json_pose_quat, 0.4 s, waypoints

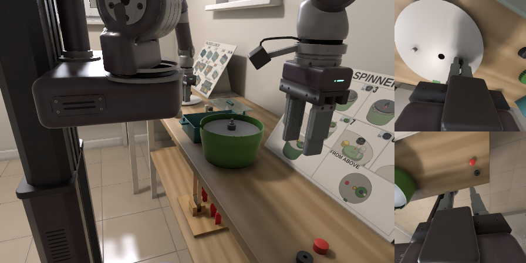R 293 -320 191, 1 0 -100, -4 -100 0, 45. L 336 532 25, 0 0 -100, 22 -98 0, 9. Base. Camera 9 -627 364, 29 87 -39, 95 -31 2
{"right": {"position": [0.293, -0.320, 0.191], "rotation": [0.002, 1.000, -0.021, 0.003], "gripper": 0.045}, "left": {"position": [0.336, 0.532, 0.025], "rotation": [0.000, -0.994, -0.110, -0.002], "gripper": 0.009}, "base": [0.000, 0.000, 0.000]}

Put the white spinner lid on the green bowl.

{"left": {"position": [0.337, 0.530, 0.045], "rotation": [0.000, -0.994, -0.110, -0.001], "gripper": 0.000}}
